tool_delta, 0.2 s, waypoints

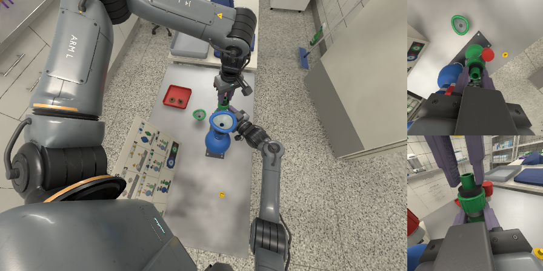R 91 584 382, -60 14 79, 79 0 61, 38. L 90 508 383, 0 100 0, 91 0 42, 30. Base. Head 49 67. Camera 1507, 0 92 39, 100 0 0

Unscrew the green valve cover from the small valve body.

R500500500500500500462 L500500500500500500500 B500500500 E499500
